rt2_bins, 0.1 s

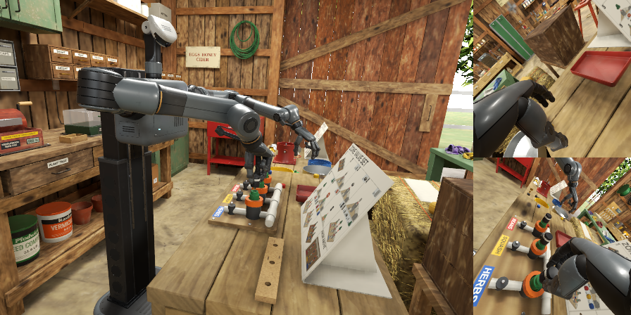R 531 -111 152, 0 0 -100, 24 97 0, 21, tips 17 27 123, 25 65 125, 6 65 124, -13 42 56. L 610 414 130, 0 1 -100, -99 17 1, 70, tips 17 -3 124, 27 -90 125, 6 -90 125, -13 -40 67. Base. Camera 784 -913 431, -36 90 -25, 92 38 4

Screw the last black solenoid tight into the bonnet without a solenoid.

0 128 128 127 129 127 128 237 128 128 128 128 128 128 128 128 128 128 128 128 128 128 128 128 128 128 69 128 128 128 128 128 128 128 128 128 128 128 128 128 128 128
